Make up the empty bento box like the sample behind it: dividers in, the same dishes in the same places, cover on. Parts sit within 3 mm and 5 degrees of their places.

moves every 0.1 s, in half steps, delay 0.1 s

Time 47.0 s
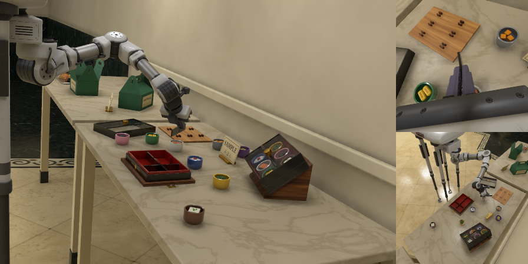C514 R495609691531571564591499458004e422537718

R479502389500538500500
R479502389500538500500
R479500389498538501500
R479500389498536501500e533496464
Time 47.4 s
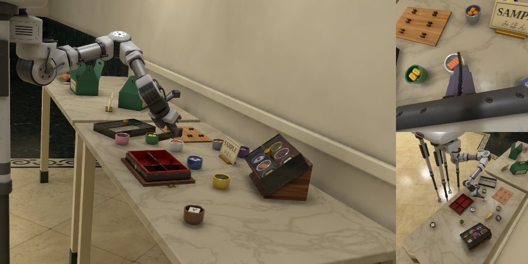C514 R490609667547571553575499434004e428536713

R478502392500536500500e535494459
R478502394500536500500
R480504404500532500500
R483510420500526500500
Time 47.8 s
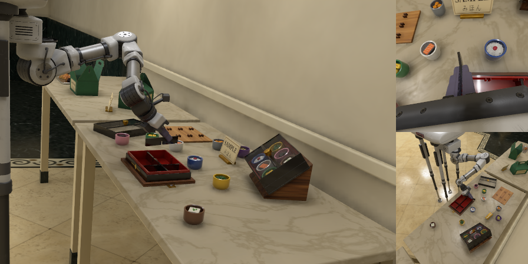C514 R485610644559571538555499416004e435536704

R487516440500520500500
R492520462498514501500
R496518480
R499508494500502500500
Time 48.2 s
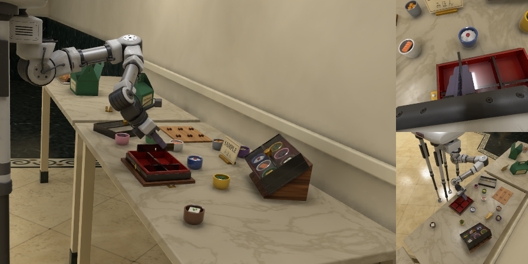C514 R483613633564571530543499410004e439539699

R500502500
hold
hold
R500506500
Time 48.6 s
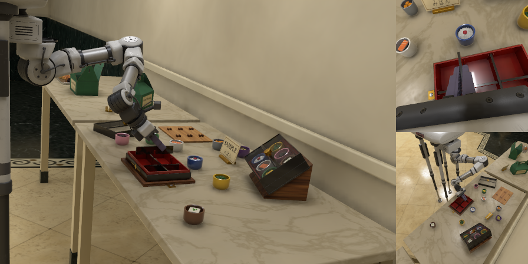C514 R483614632564571530543499410004e440539699

R497512499
R497520499
R500524500
R500530500
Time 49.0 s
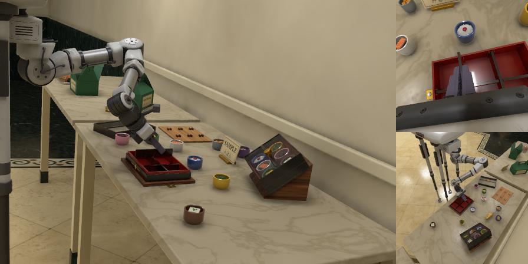C514 R482618632564571530543499410004e441541698

R500534500
R500530500
R500524500
R500512500
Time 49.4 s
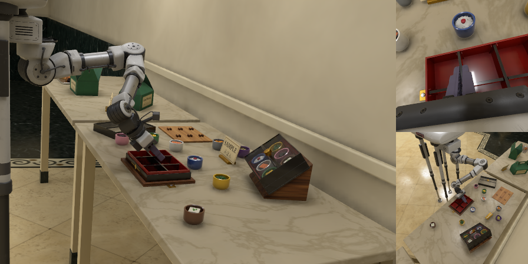C514 R482624632564571530543499410004e442545697

hold
hold
R500502500500500500540
R500502500500500500540
R500502500500500500540
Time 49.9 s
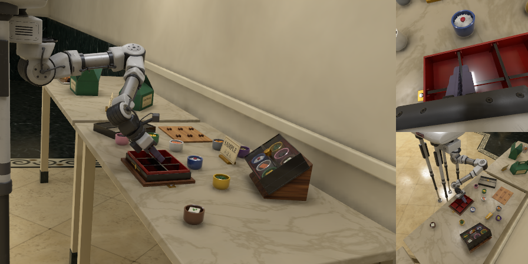C514 R482624632564571530543499410013e442546697

R500500500500500500540
R500500500500500500538
hold
hold
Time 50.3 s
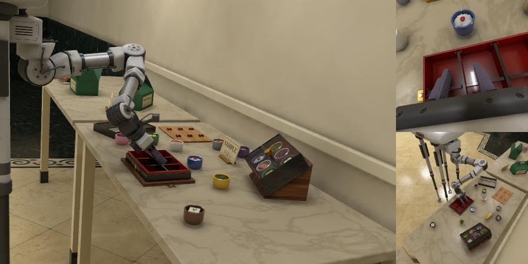C514 R482625632564571530543499410060e442546697

hold
hold
hold
R500488500e498486496
R500468500
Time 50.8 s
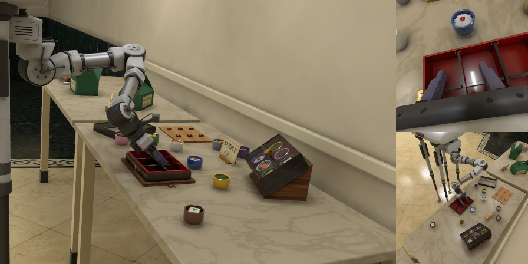C514 R482624632564571530543499410066e442545697

R502450490500502500500
R507442475500506500500
R515452450500512500500
R527474421499518498500
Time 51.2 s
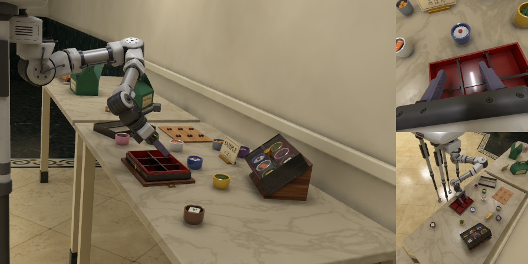C514 R484613626565571527539499408066e442539695

R532492403499522498500e532500438
R535498398500524500500
R534498396500524500500
R532500397500524500500
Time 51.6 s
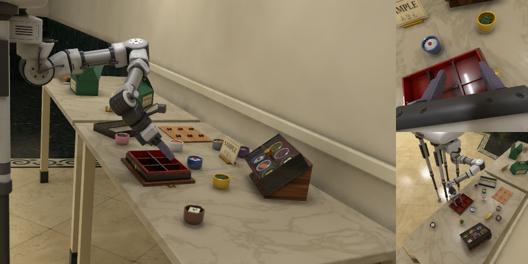C514 R491612605569571515523499403066e448540681

R532502397499524498500
R532500397499524498500e519510433
R532500397499524498500e515506435
R532500397499526498500
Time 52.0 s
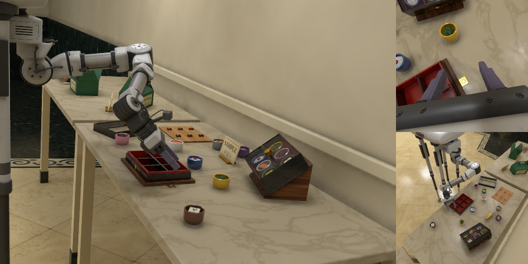C514 R498612582571570503505499400066e453542667

R534500396500526500500
R534498396500524500500
R532498397499524498500
R530500398499526498500
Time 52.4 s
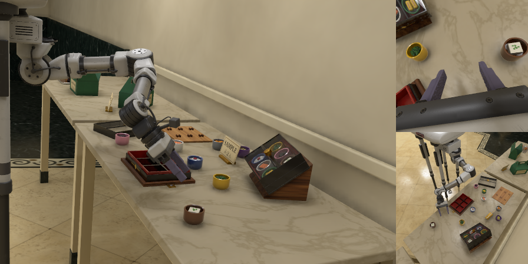C514 R505612560571570490487500401066e455546652

R531500400499524498500e499512433
R529502405499522498500
R526504415499520498500
R522508430500518500500
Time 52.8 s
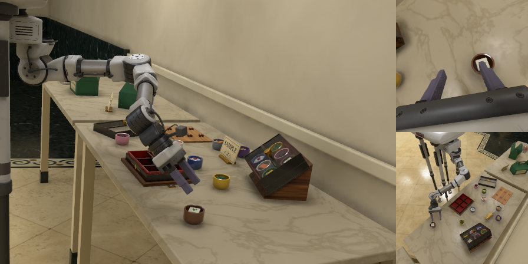C514 R511612539569569479471500404066e454550638

R516512447500514500500
R510516467497508499500
R505514482497504499500
hold
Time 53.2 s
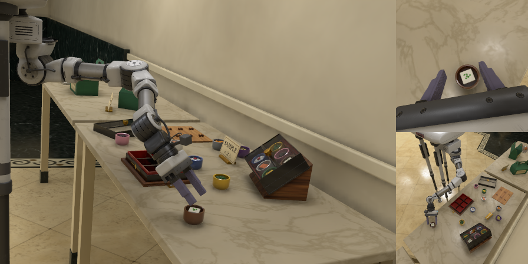C514 R513615531567569474464499407066e453554632

hold
hold
hold
R499510498500500500506
R497520497
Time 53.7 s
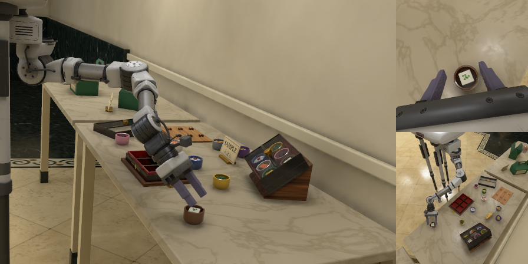C514 R513616530567569473464499407066e453554632

R497526497
R497526499
R498522501
R500518500
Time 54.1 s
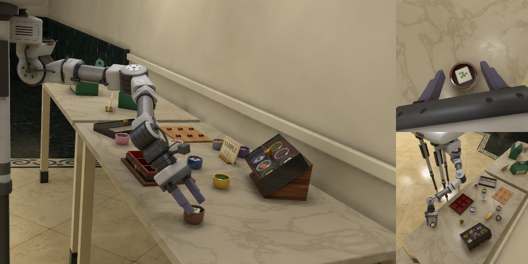C514 R512621530567569474464499407072e453557631

hold
R500502500
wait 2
R500500500500502500460
R500500500500502500460
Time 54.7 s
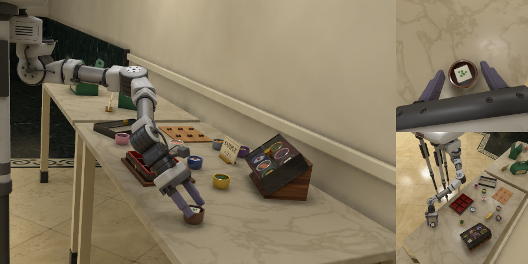C514 R512622530567569473464499407072e453558631

R500500500500500500460
hold
R500500500500500500460
R500500500500500500460
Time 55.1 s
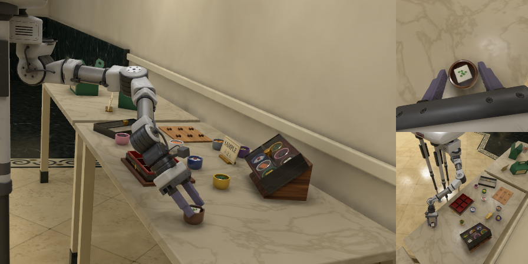C514 R512622530567569473463499407055e453558631

R500496500500500500490
R500478500500500500490
R501456502500500500490
R498438510e501460517
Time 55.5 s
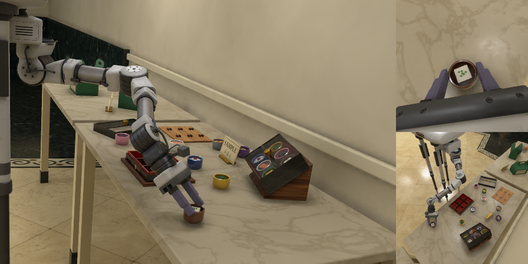C514 R512619530567569473463499407055e454555632

R495430524e502450530
R488442553e505454557
R483466581500498500500e505462583
R480486600
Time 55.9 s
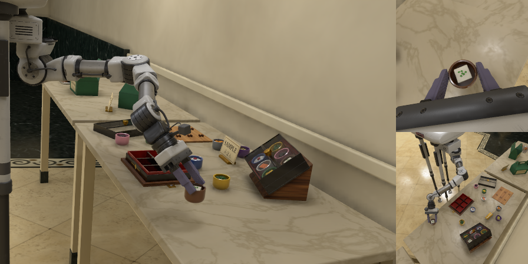C514 R511607538567569473464499407055e454546644

R479496603
R478502605500498500500
R478500605e485480598
R478500605501498502500e478478596
